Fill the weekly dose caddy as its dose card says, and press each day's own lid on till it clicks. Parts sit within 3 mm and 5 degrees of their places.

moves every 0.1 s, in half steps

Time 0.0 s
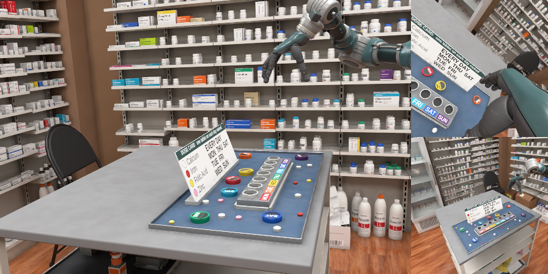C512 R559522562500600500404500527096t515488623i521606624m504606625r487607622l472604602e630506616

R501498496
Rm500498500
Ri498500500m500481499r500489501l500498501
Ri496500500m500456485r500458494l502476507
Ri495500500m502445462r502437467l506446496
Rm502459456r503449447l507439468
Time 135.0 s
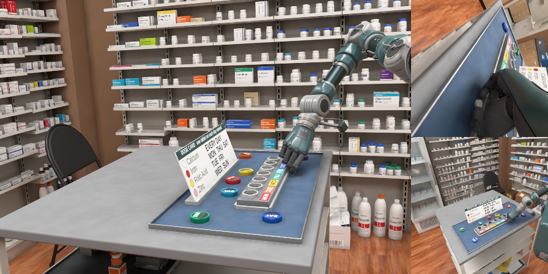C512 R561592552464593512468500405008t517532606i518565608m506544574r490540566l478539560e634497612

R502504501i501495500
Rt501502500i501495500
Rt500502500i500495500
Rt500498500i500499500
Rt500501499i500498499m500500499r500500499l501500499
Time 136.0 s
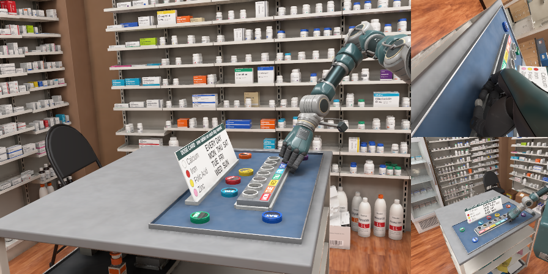C512 R561592553464593512468500405004t518534605i519560607m506544570r490540561l479539555e634497612

R503500499m500500497r500500497l500500498
R501492498t500503499m500500497r500501498l500501498
R495478496m500500497r500501498
R477466494t500502499i500498499l500501499
R456460493i500499500m500501500r499502500l500501500
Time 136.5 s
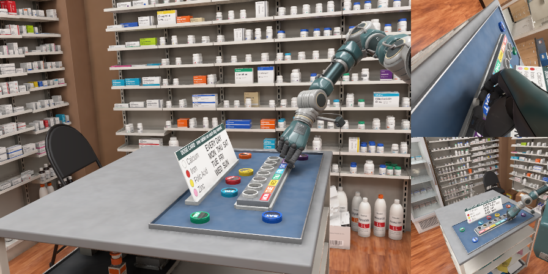C512 R558587553465593512468500405003t518534606i519559607m506544566r490540559l479540553e635496612

R441464494t500502500m500500501r499501501l500500501
R434470496t500501500i500499500m500500502
R443486499t500501500r500500501
R458498500t500503501i500496501m500499508r500499507l500499506
R478504501t500503501
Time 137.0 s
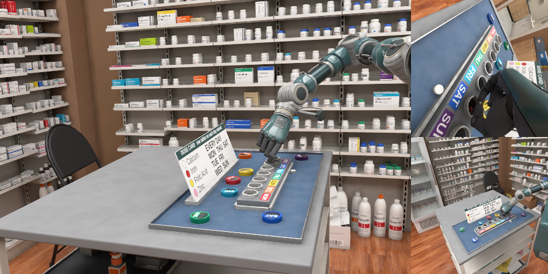C512 R544583553465593512468500405000t518537606i519556608m506543571r490540563l478539557e629504613

Rt500503501i500496501
Rt500502500i501495500r500500501l501500501
Rt500503500m500501500
Rt500504500
Rt500502500i500499499
R506498496t500500499i500498498
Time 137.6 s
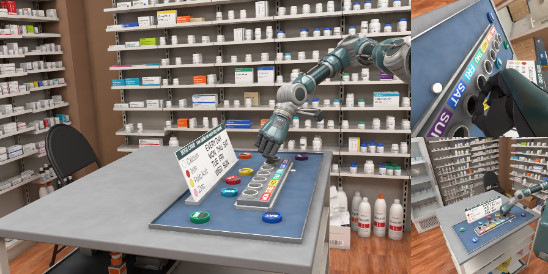C512 R543583553465593512468500405000t518540607i519552609m506544574r490540566l479539560e628505613

R522490493t500496500i500502499
R543486487t500491500i499510500
R569496484t500488500i498515500
R585512481t500489501i498513500
R571526485
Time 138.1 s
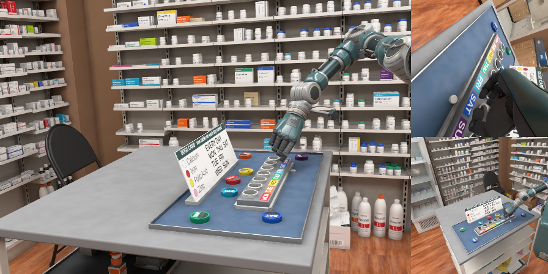C512 R556582551464593512468500405011t518528607i518565608m506544574r490540566l479539560e635497612

R548532489t500497500
R522522493
hold
hold
hold
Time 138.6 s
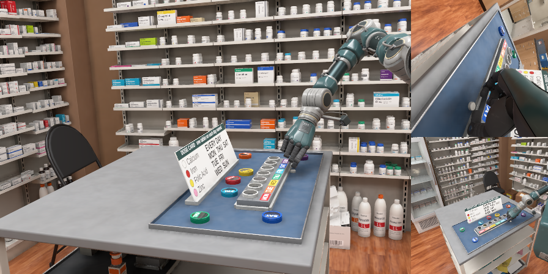C512 R562586550465593512468500405015t518526607i517568608m506544574r490540566l479539560e636495612

R501508496
R499518497
R496522499
R496522501
R496520499
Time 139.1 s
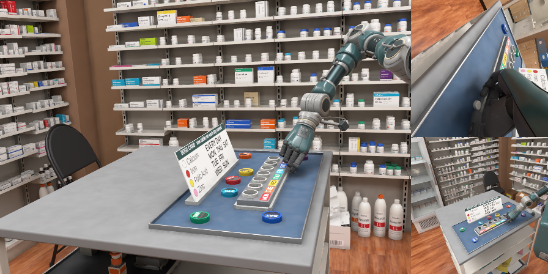C512 R561591550465593512468500405015t518526607i517568608m506544574r490540566l479539560e634498612

R496516499
hold
R498506499
hold
Rt499500500
Rt500503500i500499501
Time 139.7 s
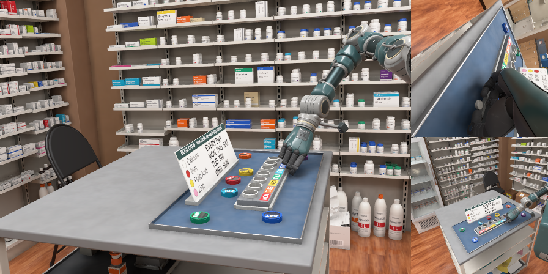C512 R560592550464593512468500405015t517526606i517567606m506544574r490540566l479539560e633499613

R500504500t500505500i500496501
R500502500
hold
Rt500502500i500496501
Ri500496501
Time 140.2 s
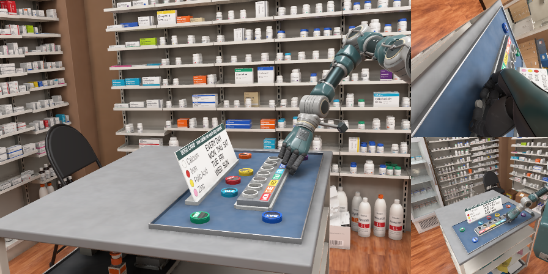C512 R560592550465593512468500405008t517531606i518564607m506544574r490540566l479539560e633499612

Rt500502500
Rt500503500i500495501
Rt500503500
Rt500503500i500495500
Rt500498500i500499500
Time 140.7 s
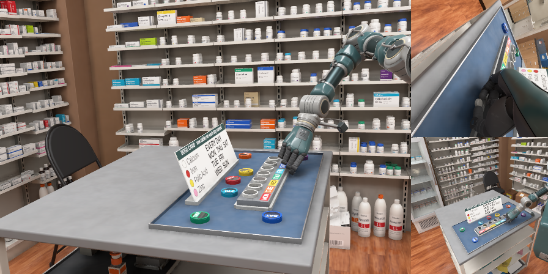C512 R560591550464593511468500405004t517534607i518561608m506544574r490540566l479539560e633499612

R502504501t500500498i500497498m500500499r500500499l500500499
R500494500t501502498i501496498m500500497r500500497l500500497
R496480499
R477464498m500500497r500500497l501500497
R460460501t500501500i500499500m500500497r500500497l501501498
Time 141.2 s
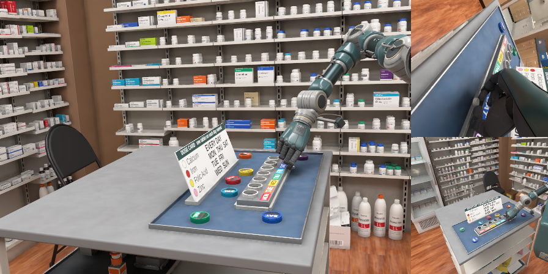C512 R558588551465593512468500405003t518534606i519559607m506544571r490540563l479539557e633498612

R443462505m500500497
R438468508t500501500i500499500r500501498l500501499
R447484507
R460500505t499504501i500497501m500500506r500500505l500499505
R478506501i500497502
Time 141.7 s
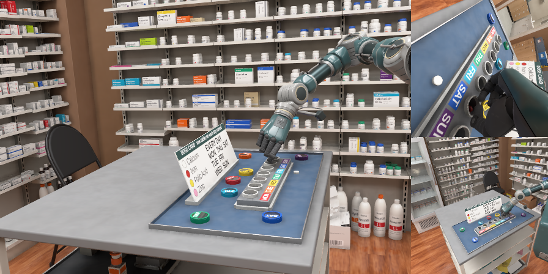C512 R544583553465593512468500405000t518537606i519557607m507543571r490540563l479539557e628504613

Ri500496501
Rt500502500i500495500
Rt500503500
Rt500504500i500497500
Rt500504500
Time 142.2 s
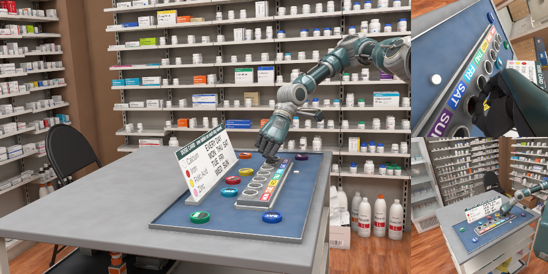C512 R543583553465593512468500405000t517540607i519552609m507544574r490540566l479539560e628505613

R508494496t500502500i500500499
R520486492498500499500t500494501i499506499
R539484486497500497500t500488501i498513499
R558494480497500490500t500486500i498514499
R567506477496502488500t500490500
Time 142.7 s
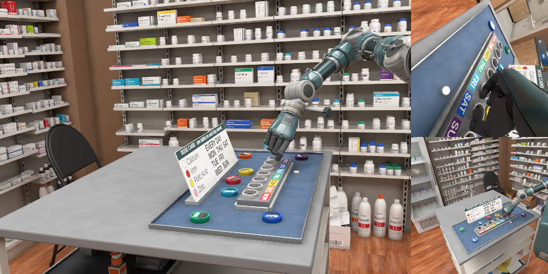C512 R552581550469594510468500405011t517529608i517566608m507544574r490540566l479539560e631500613

R570514476495502485500
R559520478496500488500t500498499i500501500
R541526485
R522522491499500497500
hold
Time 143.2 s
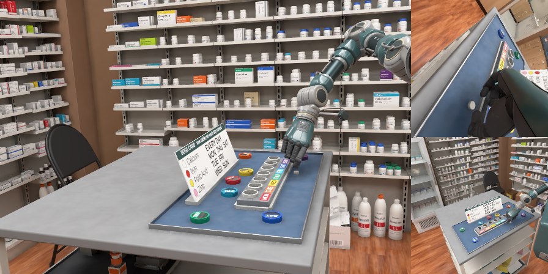C512 R563586547475597508467499405015t517526607i517568607m507544574r490540566l479539560e634496612

R502502494
hold
hold
R499514497
R496528499502498501500
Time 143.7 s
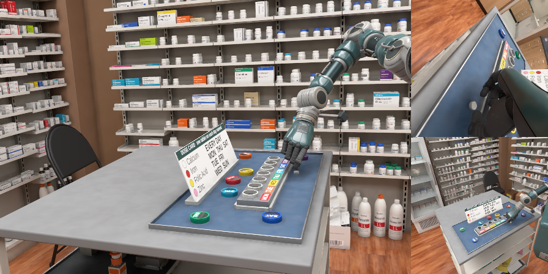C512 R563587547475597508467499405015t517526607i517568607m507544574r490540566l479539560e633497612

R496532499
R496526499
R499516497
hold
hold
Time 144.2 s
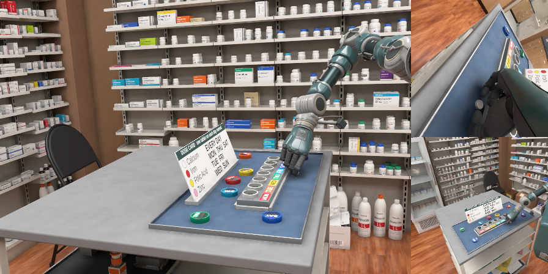C512 R562592547475596508468500405015t517526606i517567606m507544574r490540566l479539560e630500613

R500504500t500505500i500496501
R500502500
Rt501505500
Ri501496501
Ri500496501
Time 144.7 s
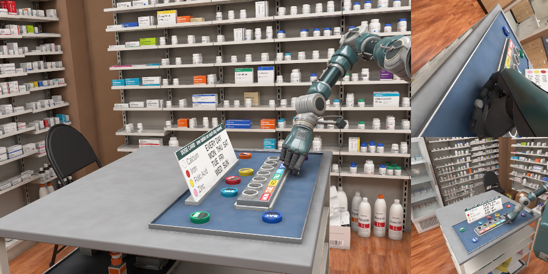C512 R562592547475596508468499405009t518531606i518564607m507544574r490540566l479539560e630500613

Rt500501500
Rt500502500i500496501
Rt500503500i501496501
Rt500503500i501495501
Rt500503500
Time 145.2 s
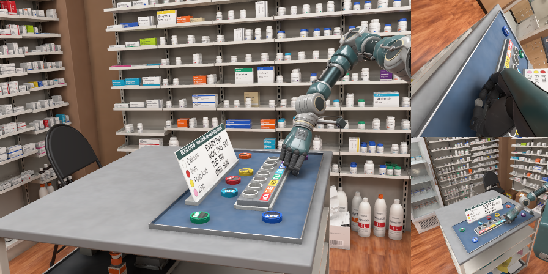C512 R562592547475596508468499405005t518533607i518561608m507544574r490540566l479539560e630500613

R502502501t500499499i500499499
R499492504t500502498i500497498m500500497r500500498l500500498
R492480504r500500497l501500497
R472464507500500500500m500500497
R454460511t500501500i500498500m500500497r500500497l501500497
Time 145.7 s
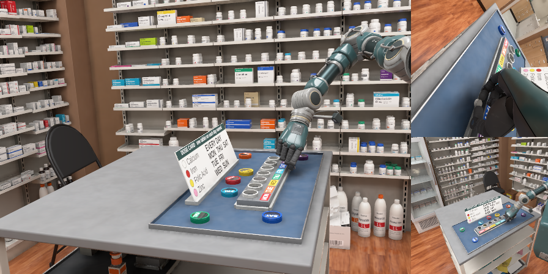C512 R558587549475597508468500405004t517534606i518560607m507544571r490540563l479539557e631499613

R437462516m500500497r500500497
R432470518r500501498l500501498
R442484515t500502500i500499500
R458500511t500501501i500499501m500500506r500500505l500500504
R480504503t500504500i500496501l500499505
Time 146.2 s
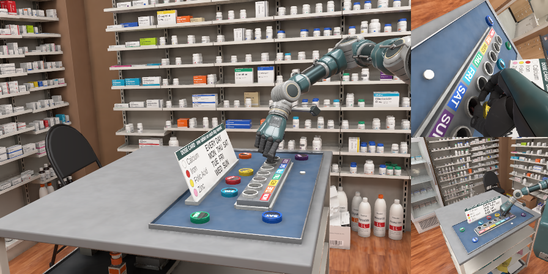C512 R544583553476597508468500405000t518535606i518558608m507543571r490540563l479540557e626506613

hold
Rt500503500i501495500
Rt500502500i501496499
Rt500503500
R501500498t500503500i500498500
R508494496t500495500i499508500
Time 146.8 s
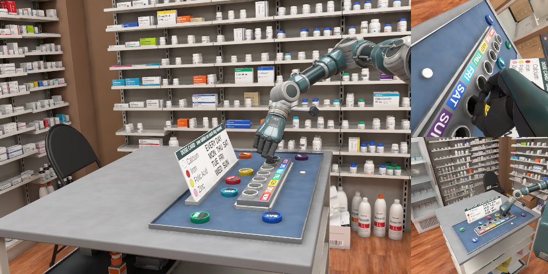C512 R543583553475597508468500405000t518540607i519552608m507544574r490540566l479539560e626507613

R522486491499500497500t500488500i498514500
R542484483497496490500t500486501i498515499
R562492475495492479500i499509500
R574506471491488471500t499496500
R578516470490488469500t500499499
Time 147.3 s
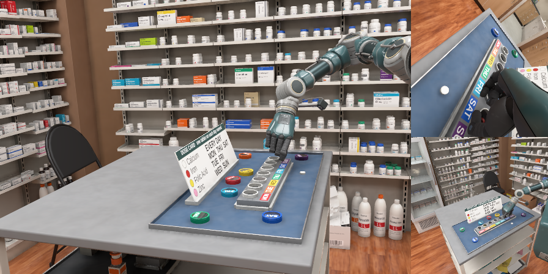C512 R553581550485599505472500404015t517526607i517568608m507544574r490540566l479539560e629503613

R568520475492490474500
R550524479495494483500
R530522487
R513512494
hold
